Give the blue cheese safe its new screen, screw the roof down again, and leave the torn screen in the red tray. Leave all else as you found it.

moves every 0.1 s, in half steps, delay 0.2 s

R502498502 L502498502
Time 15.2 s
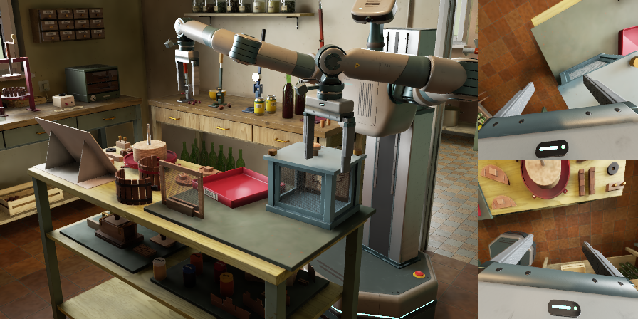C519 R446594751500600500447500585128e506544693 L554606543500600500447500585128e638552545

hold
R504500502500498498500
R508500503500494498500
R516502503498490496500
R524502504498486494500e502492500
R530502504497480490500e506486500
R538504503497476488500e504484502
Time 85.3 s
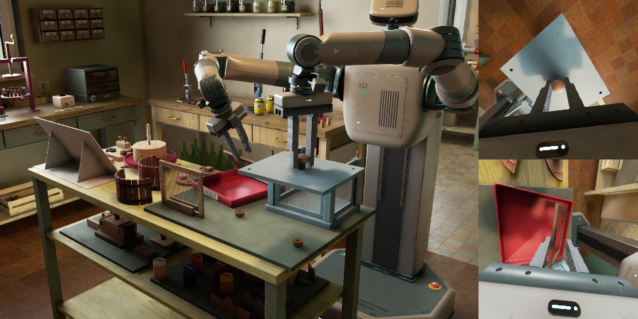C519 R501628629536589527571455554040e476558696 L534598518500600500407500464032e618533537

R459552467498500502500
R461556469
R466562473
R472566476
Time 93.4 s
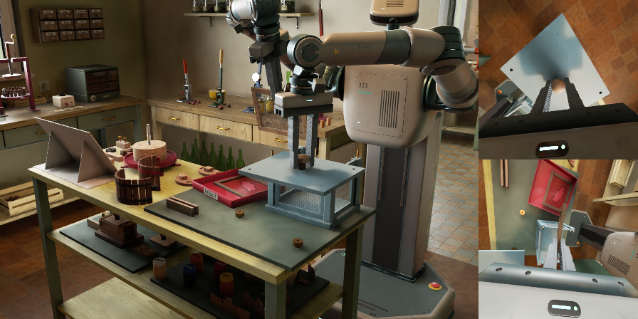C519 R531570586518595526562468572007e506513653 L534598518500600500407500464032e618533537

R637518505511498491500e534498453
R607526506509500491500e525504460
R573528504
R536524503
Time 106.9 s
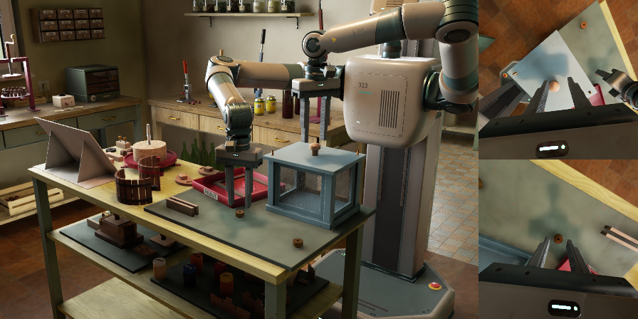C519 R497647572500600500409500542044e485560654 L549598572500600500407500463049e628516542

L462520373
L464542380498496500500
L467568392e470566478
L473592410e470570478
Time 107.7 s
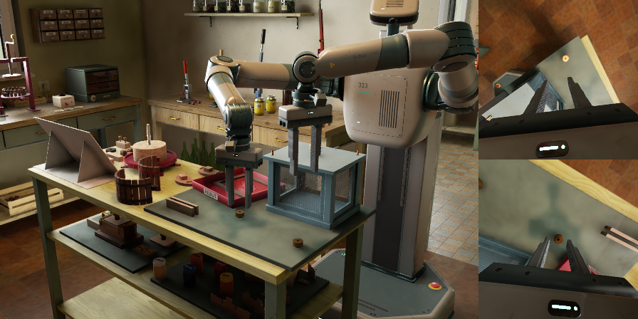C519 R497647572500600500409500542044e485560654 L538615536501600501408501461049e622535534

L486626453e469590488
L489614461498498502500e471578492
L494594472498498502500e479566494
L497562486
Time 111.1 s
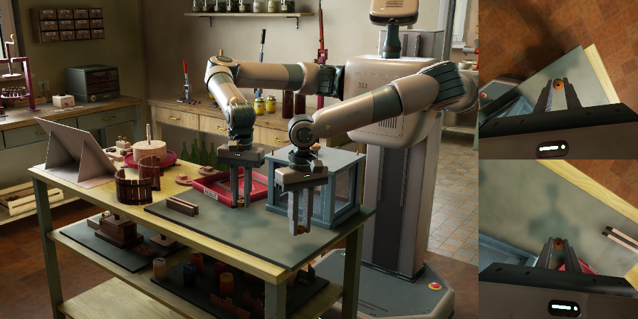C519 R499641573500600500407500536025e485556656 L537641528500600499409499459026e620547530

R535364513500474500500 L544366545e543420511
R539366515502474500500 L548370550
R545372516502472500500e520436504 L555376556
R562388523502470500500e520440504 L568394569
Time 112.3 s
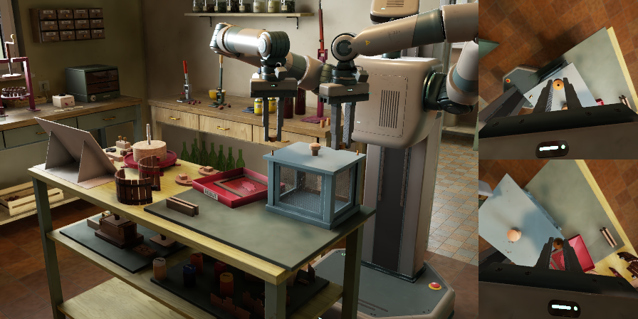C519 R522600581500600500400500499025e490534660 L570600563499600499409499459026e650513535

L566500569
L542500543e513488507
L520500523
hold
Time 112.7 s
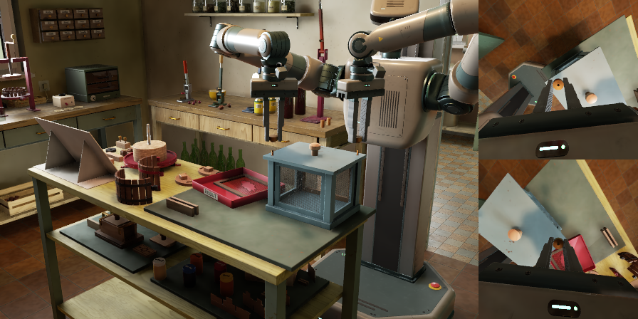C519 R522600581500600500400500499025e490534660 L584600577500600499409499459026e655510536

hold
hold
R501512512 L497514512
R502526522 L493528519
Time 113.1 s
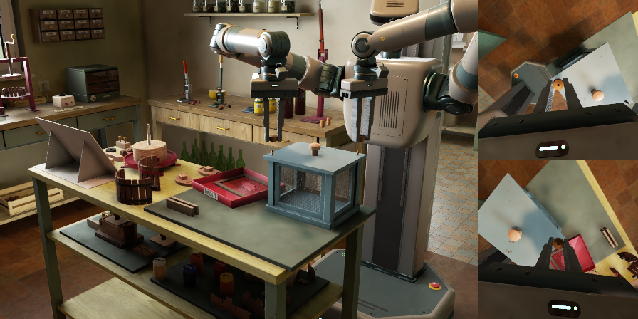C519 R522600581500600500400500499025e490534660 L585600578500600500409500459026e655509537

R502534522 L493536519500502500500
R501532514 L495532512
R500526506 L500526506
R502518502 L502520502
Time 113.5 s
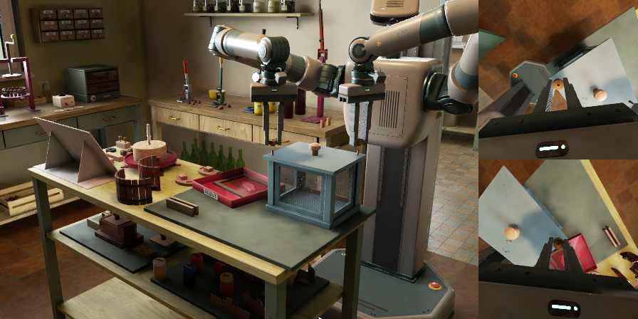C519 R522605584500600500400500499025e488536661 L584605581500600500409500460026e651510537

R502510502 L502512502
R502504502
hold
hold
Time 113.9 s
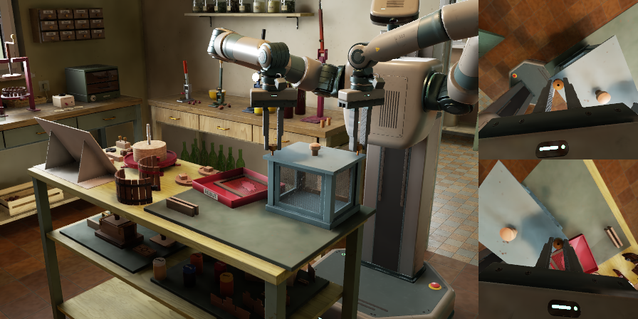C519 R522607583500600500400500499025e488538661 L584608581500600500408500460026e650511536

L502500500
hold
hold
L502498500
hold
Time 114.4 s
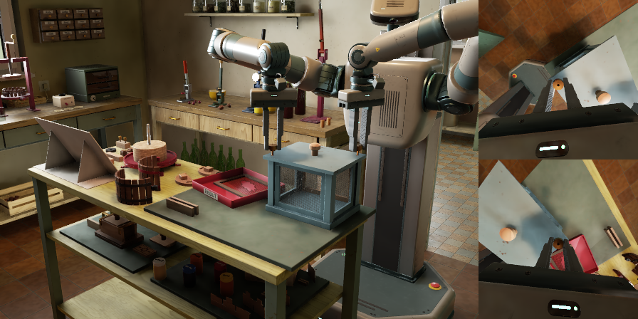C519 R522608583500600500400500499025e488538661 L584608580500600500408500460026e650512536

hold
R502502502 L502504502
R502508502 L502508502
R502512502 L502514502
R502514502e500504496 L500514502
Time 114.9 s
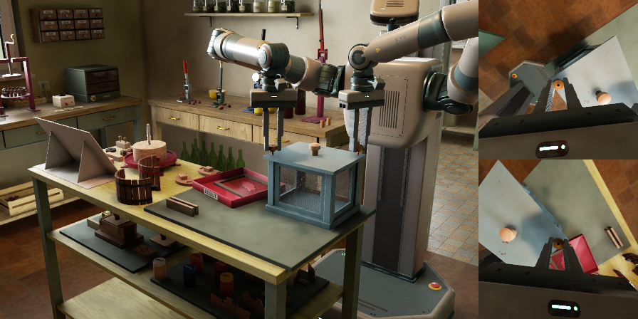C519 R522608583500600500400500499025e488538661 L584609580500600500408500460026e650512536

hold
hold
hold
R502498502
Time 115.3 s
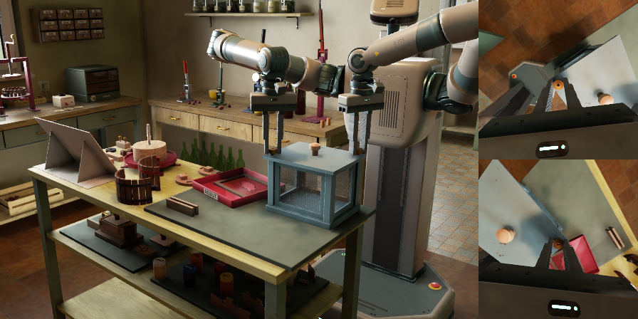C519 R522610584500600500400500499025e488539661 L584611580500600500408500460026e649513535

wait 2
R502498502500528500500 L502498500500526500500
R502498502500558500500 L502498500500558500500
R502498502500592500500e508482499 L502498500500592500500e498536476
R502498502500614500500 L502498502500616500500
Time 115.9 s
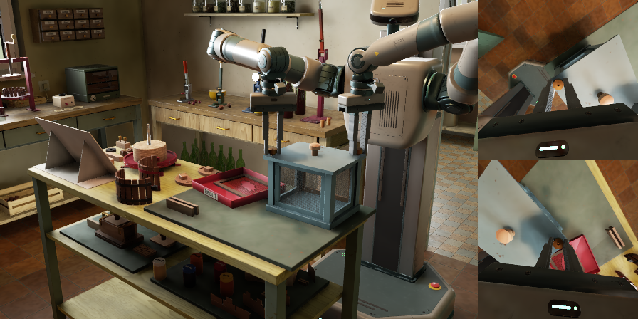C519 R522610584500600500400500507025e488538661 L584611580500600500406500466026e649514534

R502498502500628500500 L502498502500630500500
R502498502500634500500e514470499 L502498502500634500500e494552470
R502498502500636500500 L502498502500636500500
R502498502500636500500e518464499 L502498502500638500500e494548474
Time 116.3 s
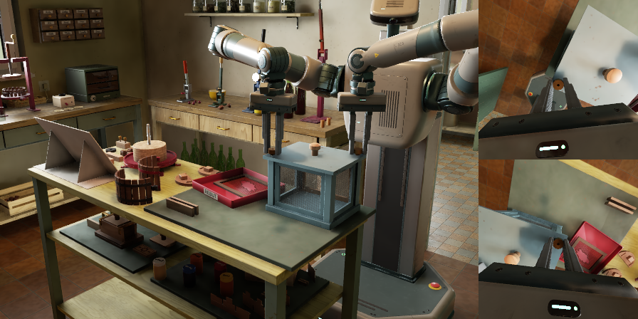C519 R522610583500600500424500565025e490534662 L584611580500600500405500530026e649521530

R500498502500636500500 L502498502500638500500
R500498502500636500500 L502498502500638500500
R500498502500636500500e520466496 L502498500500638500500e492546481
R500498502500636500500 L502498500500638500500
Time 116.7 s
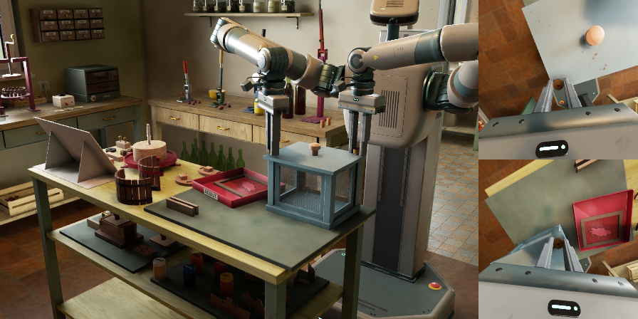C519 R522610583500600500491500600025e492528662 L584611580500600500454500589026e647529526

R500498502500636500500 L504498500500638500500
R500498502500636500500e528460494 L504498500500638500500
R500498502500636500500 L502498500500638500500e491542487
R500498502500636500500 L502498500500638500500
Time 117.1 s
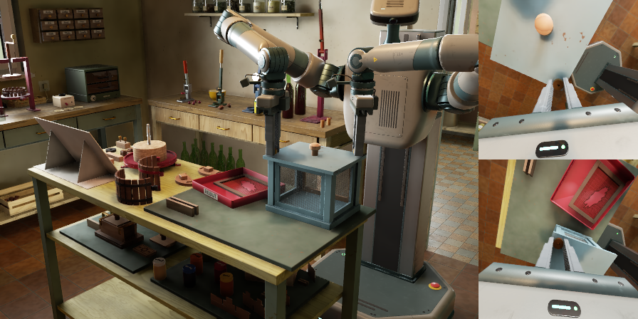C519 R522610583500600500564500577025e496521662 L584611580500600500530500595026e646537523

R500498504500636500500 L502498500500638500500
R500498504502636500500e537458489 L502498500500638500500
R502498504502636500500 L502498502500638500500e491538491
R502498502502636500500 L502498502500638500500
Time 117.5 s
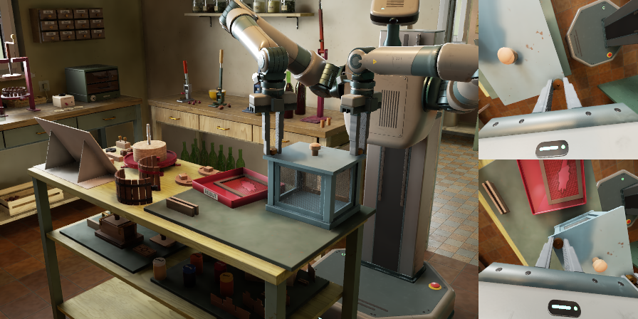C519 R522610583500600499599500510025e501514661 L584611580500600500589500546026e645543521

R502498502502636500500 L502498502500638500500
R502498502502636500500 L502498502500638500500
R502498502502636500500 L500498502500638500500e489538493
R502498502500636500500 L500498502500638500500
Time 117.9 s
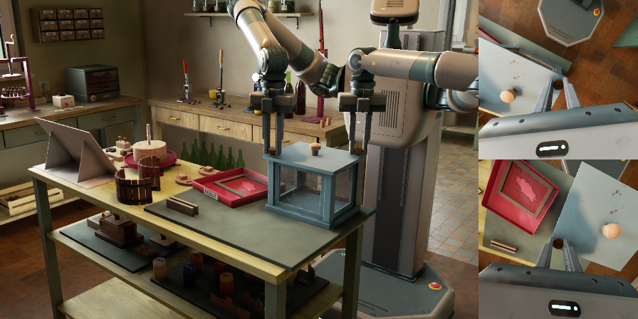C519 R522611583500600500578500438025e509506660 L584611580500600500595500469026e643550520

R502498502500636500500e566456473 L500498502500638500500
R502498502500636500500e562462473 L500498502500638500500
R502498502500636500500e544476478 L500498502500638500500
R502498502500630500500e521492486 L500498502500632500500
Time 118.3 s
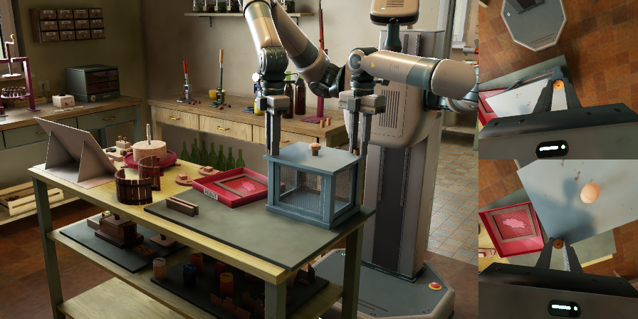C519 R522611583500600500512500401025e519498657 L584611580500600500545500411026e641555519

R502498502500594500500 L500498502500596500500
hold
hold
hold
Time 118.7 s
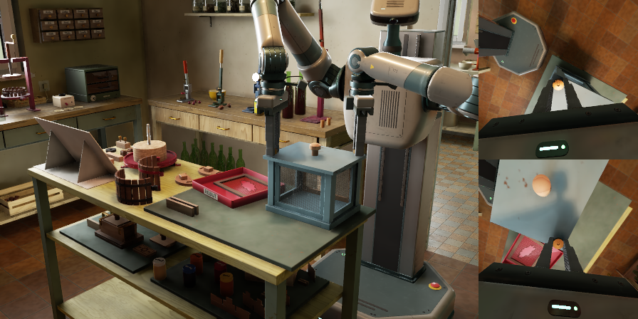C519 R522611583500600500449500414025e522496656 L584611580500600500480500402026e639560519

hold
hold
R502498502502500500511 L500500504500500502510
hold
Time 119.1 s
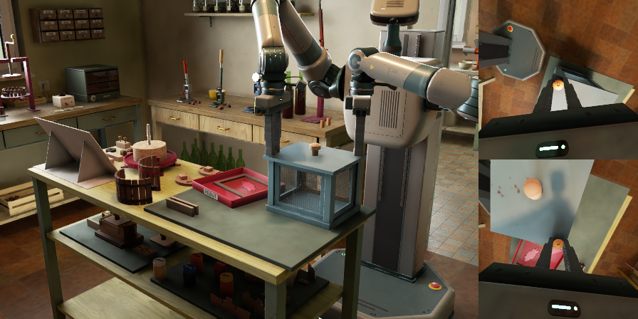C519 R522611583500600500445500417025e522496656 L584611580500600500476500403026e639560519

hold
R502498502500500500500
hold
hold
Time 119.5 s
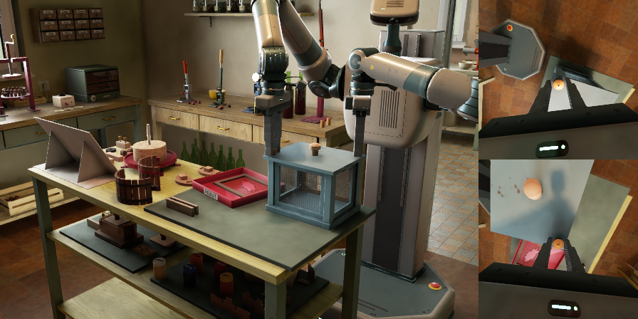C519 R522611583500600500445500417036e522496655 L584611580500600500476500403036e639560519

R500498502500486500500e470520502 L500498502500486500500
R500498502500458500500e435546515 L500498502500460500500
R500500502500424500500e396580524 L500498500500426500500
R498500502500396500500e380606528 L500498502500394498500
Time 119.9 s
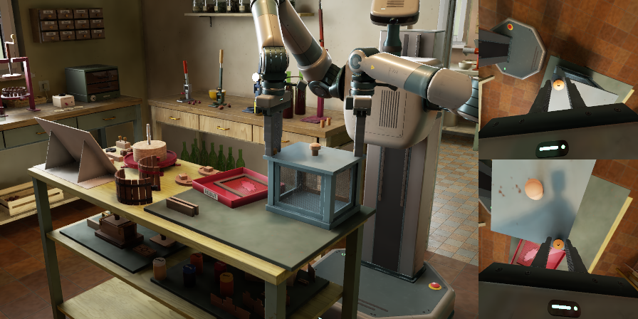C519 R522610583500600500451500413036e519498656 L584611580500600500483500401036e640560519

R498498502500376500500 L500498502500374500500
R496498502498368500500 L500498502500364500500e512462503
R500496502498364500500 L502498502500360500500
R502498502500362500500 L504496500500360500500
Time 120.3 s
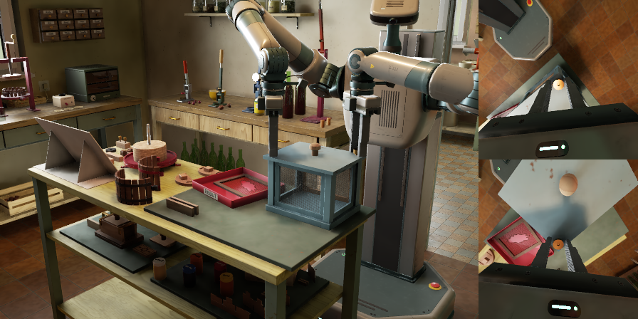C519 R522611584500600500514500401036e502513661 L584611580500600500546500411036e641555519

R502498500500360500500 L502498502500358500500
R500500500500360500500 L502498500500358500500e514464505
R500498500500360500500 L500498502500358500500
R500498502500362500500 L502498502500360500500
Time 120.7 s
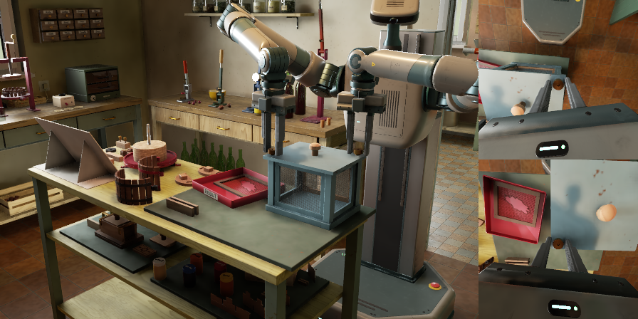C519 R522611583500600500581500441036e496521662 L584611580500600500596500472036e643548520

R502498502500362500500e478540498 L502498502500360500500e511462509
R502500502500360500500 L502498502500358500500
R502500502500360500500 L500498502500358500500
R502498502500360500500e484538495 L500498502500358500500
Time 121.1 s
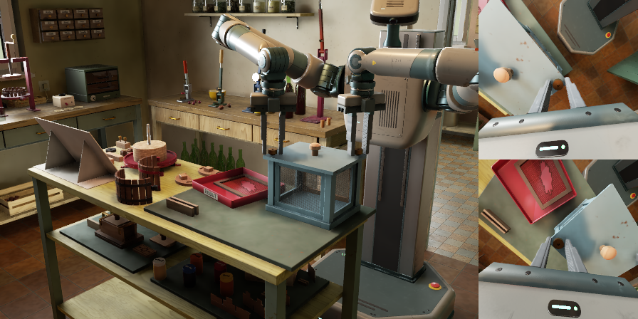C519 R522611584500600500599500516036e492528662 L584611580500600500587500550036e645542522

R500498502500360500500 L500498502500360500500e509460513
R500498502500360500500 L502498500500360500500
R502498502500360500500 L502498502500358500500
R502498502500362500500e489532493 L502498502500358500500e509458515
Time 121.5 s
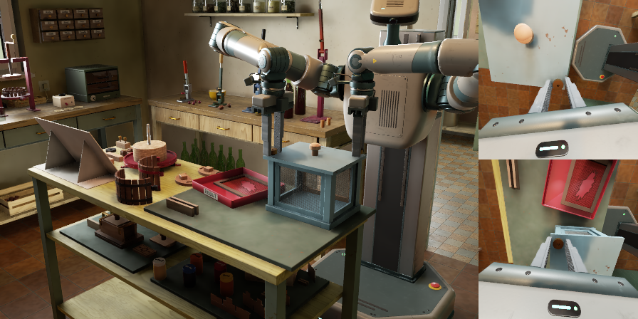C519 R522611584500600500557500582036e489534662 L584611580500600500524500597036e646535524

R502498500500362500500 L502498502500358500500
R500498502500360500500 L502498500500360500500
R500498502500360500500e491532493 L502498502500360500500e508456521
R500500502500360500500 L500498502500358500500
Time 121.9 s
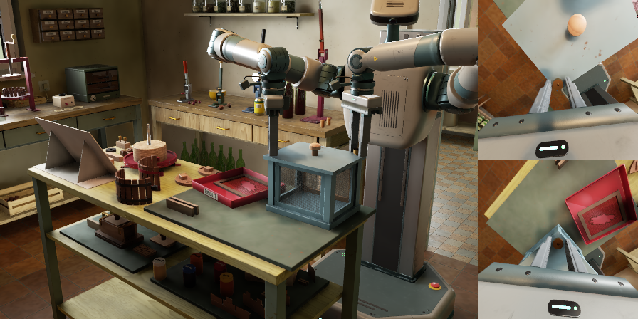C519 R522610584500600500481500598036e487540661 L584611580500600500446500584036e648528527

R502500502500360500500 L500498502500358500500
R502498502500360502500e495526490 L502498502500358500500
R502498500500384502500 L502498500500384500500
R502498500500426502500 L502498500500426502500
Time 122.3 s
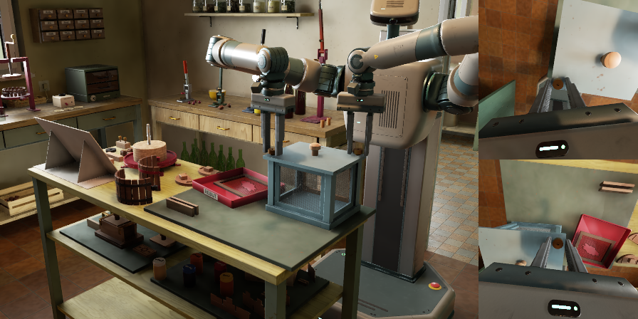C519 R522611584500600500417500555036e486545661 L584611580500600500402500519036e649520531

hold
hold
R502498502500498500500
hold
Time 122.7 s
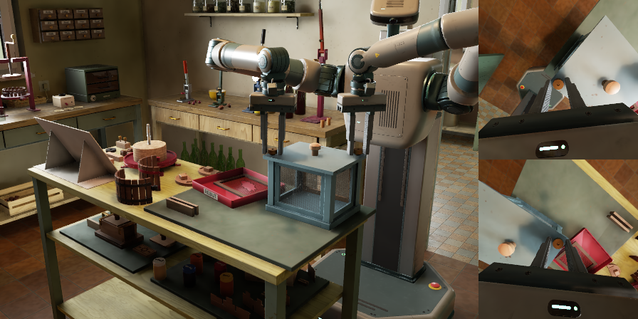C519 R522611583500600500403500526036e486546660 L584611580500600500401500487036e649517533

hold
hold
R500498500500500500484 L502498502500500500484
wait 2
R500498502
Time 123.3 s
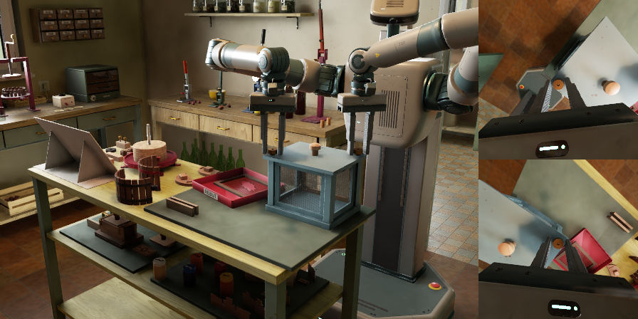C519 R522611584500600500403500526027e486546660 L584611580500600500401500487025e649517533

R500498502500500500493
L502498502500500500494
R500498502500516500500 L502498502500514500500
R500498502500542500500 L502498502500542500500
R500498502500574500500e504486500 L502498502500574500500e493526487
R500498502500604500500 L502498502498602500500
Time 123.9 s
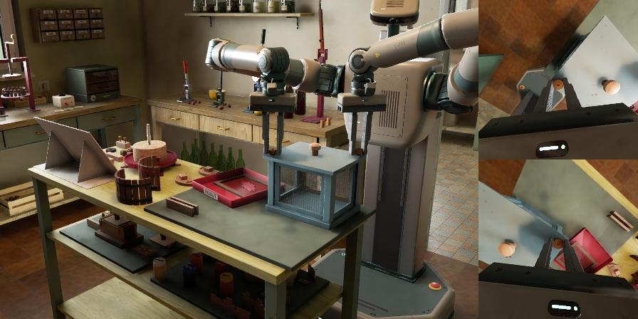C519 R522611584500600500406500533026e486546660 L584611580500600500400500495025e649518532

R500498502500624500500 L502500502498620500500
R500498502500634500500e508474501 L502500502500630500500
R500498502500638500500 L500500502500634498500
R500498502500638500500 L500500502500634500500e492546479
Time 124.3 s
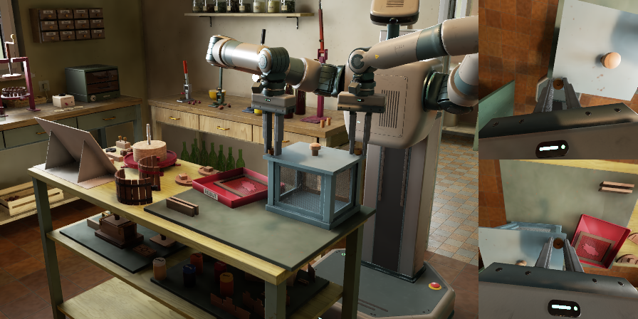C519 R522611584500600500444500583026e487542661 L584611580500600500416500555025e649524528

R500498502500638500500 L500500502500634500500
R500498502500638500500e512470499 L500500502500634500500
R500498502500638500500 L500500502498634500500
R500498502500638500500 L500500502498634500500
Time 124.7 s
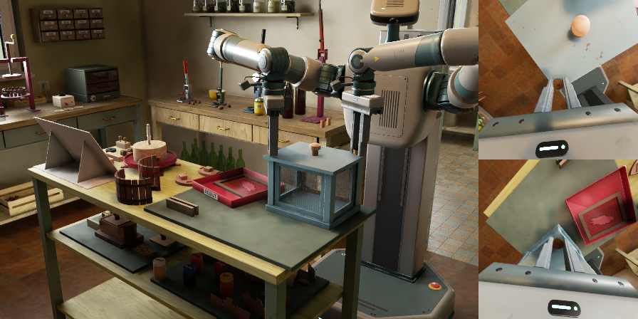C519 R522611583500600500519500598026e488537661 L584611580500600500478500597025e648531525

R500498502500638500500e514468501 L500500502498636500500
R500498502500638500500 L500500502498636500500
R500498502500638500500 L500500504498636500500e489538489
R500498502500638500500 L500500504498634500500
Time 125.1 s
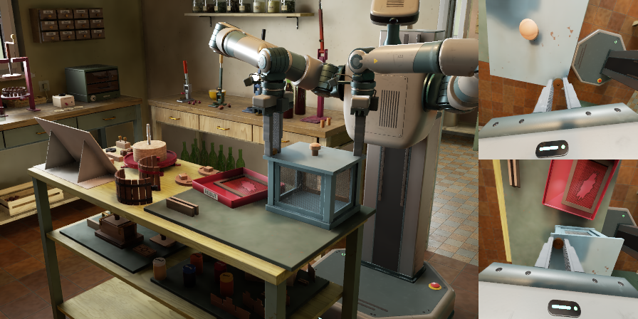C519 R522611583500600500583500556026e490532662 L584611580500600500552500586025e646538522

R500498504500638500500e520464496 L500500504500634500500
R500498504500638500500 L500500504500634500500
R500498504500638500500 L500500504500636500500
R502498504500636500500e526462494 L500500504500636500500e491538493
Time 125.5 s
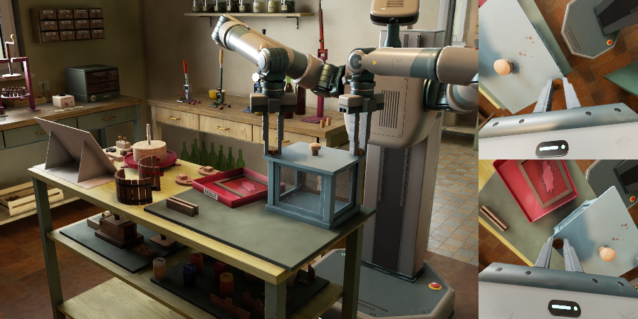C519 R522611583500600500598500481026e493526662 L584611580500600500597500526025e644544521

R502498502500636500500 L500500504500634500500
R502498502500638500500 L500498504500634500500
R502498502500638500500e533458489 L502498504500634500500
R502498502500638500500 L502498504500636500500
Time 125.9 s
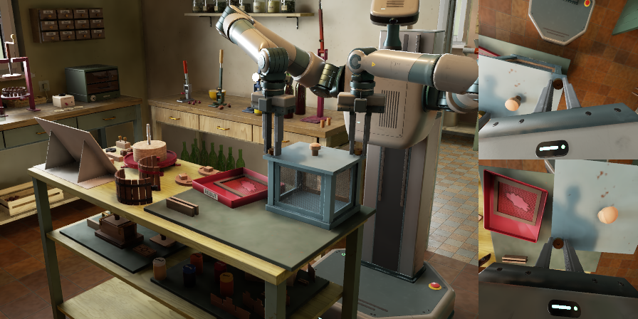C519 R522611583500600500556500417026e498519662 L584611580500600500587500451025e643550520

R502498502500638500500 L502498504500636500500
R502498502500638500500 L502498504500636500500e492536495
R502498502500636500500 L502498504500634500500
R502498502500636500500 L502498504500634500500
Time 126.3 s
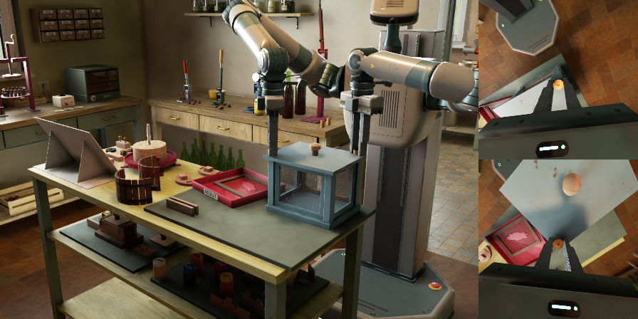C519 R522611583500600500480500402026e504511661 L584611580500600500529500404025e641557519

R502498502500614500500e545462482 L502498504500612500500
R502498502500572500500 L502498504500572500500
R502498502500534500500
hold
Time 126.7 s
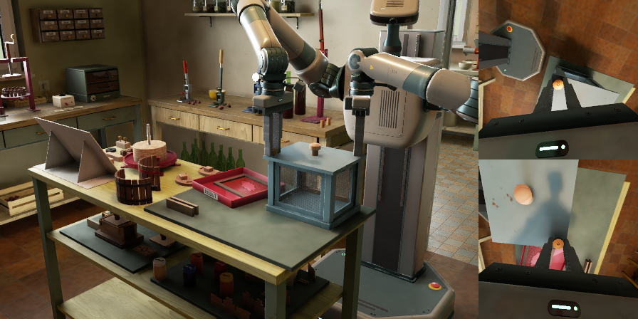C519 R522611584500600500425500434026e511504659 L584611580500600500465500406025e639561519

hold
hold
R502498502500500500510 L502498502500500500511
hold
